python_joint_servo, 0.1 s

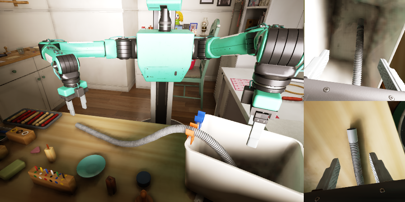R joints 96 73 -93 115 93 -92 159, 495 -397 116, -1 0 -100, -89 46 1, 54. L joints 107 18 -104 46 106 -95 90, 782 202 239, 0 2 -100, 89 -46 -1, 90. Torso joints 461. Camera 1134 -51 512, -88 -2 -48, -3 100 0
right.servo_j([1.681, 1.277, -1.628, 2.006, 1.627, -1.608, 2.775])
right.gripper.move(0.054)
left.servo_j([1.867, 0.309, -1.807, 0.809, 1.854, -1.665, 1.572])
left.gripper.move(0.090)
torso.move(0.461)

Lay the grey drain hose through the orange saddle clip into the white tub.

right.servo_j([1.699, 1.272, -1.609, 1.999, 1.647, -1.640, 2.776])
left.servo_j([1.895, 0.306, -1.782, 0.851, 1.864, -1.691, 1.589])
